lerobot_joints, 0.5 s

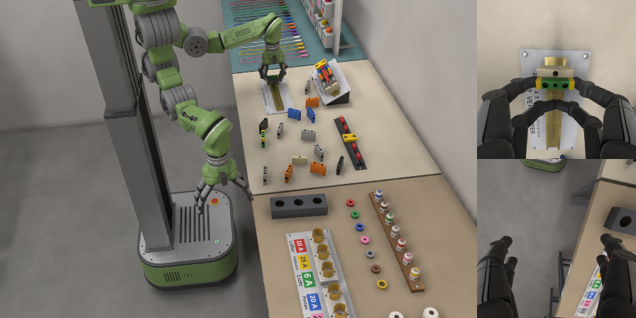R joints 69 -24 83 55 118 151 36, 218 -562 142, 0 0 -100, 98 22 0, 126, tips 18 -74 147, 18 74 147, -18 74 147, -18 -74 147. L joints 3 -22 66 58 134 126 -47, 468 224 40, 2 2 -100, 100 2 2, 44, tips 19 28 144, 18 -32 143, -18 -4 138, -18 4 138. Torso joints 747. Base. Camera 256 -1462 1057, 1 76 -65, 99 -8 -7
{"right_j1.pos": 69.1, "right_j2.pos": -23.6, "right_j3.pos": 82.8, "right_j4.pos": 54.6, "right_j5.pos": 117.6, "right_j6.pos": 150.9, "right_j7.pos": 35.9, "right_grip.pos": 100, "right_thumb_x.pos": 18.4, "right_thumb_y.pos": -73.9, "right_thumb_z.pos": 146.7, "right_index_x.pos": 18.4, "right_index_y.pos": 73.7, "right_index_z.pos": 146.7, "right_middle_x.pos": -18.4, "right_middle_y.pos": 73.7, "right_middle_z.pos": 146.7, "right_ring_x.pos": -18.4, "right_ring_y.pos": -73.7, "right_ring_z.pos": 146.7, "left_j1.pos": 3.3, "left_j2.pos": -22.3, "left_j3.pos": 66.3, "left_j4.pos": 58.1, "left_j5.pos": 134.3, "left_j6.pos": 126.1, "left_j7.pos": -46.9, "left_grip.pos": 35, "left_thumb_x.pos": 18.6, "left_thumb_y.pos": 27.8, "left_thumb_z.pos": 143.7, "left_index_x.pos": 18.4, "left_index_y.pos": -32.4, "left_index_z.pos": 143.1, "left_middle_x.pos": -18.4, "left_middle_y.pos": -4.4, "left_middle_z.pos": 138.5, "left_ring_x.pos": -18.4, "left_ring_y.pos": 4.4, "left_ring_z.pos": 138.5, "t1.pos": 746.6, "forward.pos": 0.0, "left.pos": 0.0, "turn_left.pos": 0.0}

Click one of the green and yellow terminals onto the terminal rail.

{"right_j1.pos": 69.1, "right_j2.pos": -23.5, "right_j3.pos": 83.0, "right_j4.pos": 54.3, "right_j5.pos": 117.5, "right_j6.pos": 151.1, "right_j7.pos": 35.7, "right_grip.pos": 100, "right_thumb_x.pos": 18.4, "right_thumb_y.pos": -73.8, "right_thumb_z.pos": 146.7, "right_index_x.pos": 18.4, "right_index_y.pos": 73.6, "right_index_z.pos": 146.7, "right_middle_x.pos": -18.4, "right_middle_y.pos": 73.6, "right_middle_z.pos": 146.7, "right_ring_x.pos": -18.4, "right_ring_y.pos": -73.6, "right_ring_z.pos": 146.7, "left_j1.pos": 2.7, "left_j2.pos": -23.3, "left_j3.pos": 67.6, "left_j4.pos": 58.8, "left_j5.pos": 133.2, "left_j6.pos": 127.5, "left_j7.pos": -47.2, "left_grip.pos": 36, "left_thumb_x.pos": 18.7, "left_thumb_y.pos": 29.7, "left_thumb_z.pos": 143.8, "left_index_x.pos": 18.4, "left_index_y.pos": -33.2, "left_index_z.pos": 144.1, "left_middle_x.pos": -18.4, "left_middle_y.pos": -5.6, "left_middle_z.pos": 138.9, "left_ring_x.pos": -18.4, "left_ring_y.pos": 5.6, "left_ring_z.pos": 138.9, "t1.pos": 745.8, "forward.pos": 0.0, "left.pos": 0.2, "turn_left.pos": 0.0}
